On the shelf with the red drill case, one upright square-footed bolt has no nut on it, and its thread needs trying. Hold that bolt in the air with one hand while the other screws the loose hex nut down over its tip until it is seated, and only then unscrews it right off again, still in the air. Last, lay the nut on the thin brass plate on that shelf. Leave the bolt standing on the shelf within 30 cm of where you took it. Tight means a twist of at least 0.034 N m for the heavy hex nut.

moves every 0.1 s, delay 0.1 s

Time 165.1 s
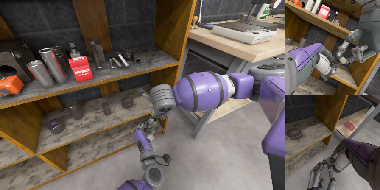C542 R513615333468594494562526574018t515523624i515566625m506545562r490543556e586548315 L507626331536533587581534453013t516474624i524445626m506446626r489456555e462602225 E464542

Rt500498500i500501500 Lt503472490i496515493m499511494
Rt500498500i500502500
Rt500495500i500505500m500500501
Rt500491500i500511500m500499505r500498504
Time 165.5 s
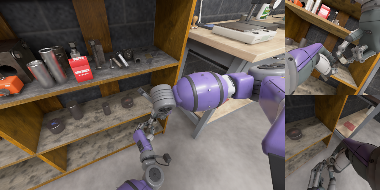C542 R513615333467594494562526574021t515521624i515568625m506545562r490543556e586548315 L507626331536533587581534453013t516474624i523445626m507446626r489456555e463602225 E464542

Rt500494500m500498507r500497506
Rt500498500m500498508r500497507
Rm500500506r500499506
Rm500501504
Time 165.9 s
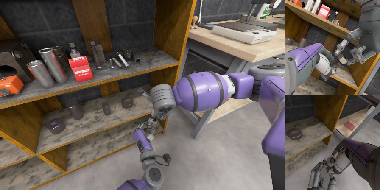C542 R513615333467594494562526574032t515514624i515579625m506543569r490540562e586548315 L507626332536533587581535453013t515474624i523445626m507446626r489456555e463602225 E464542

Rm500501503
Rr500500501
R500500499500502500500
R500500499495517499500
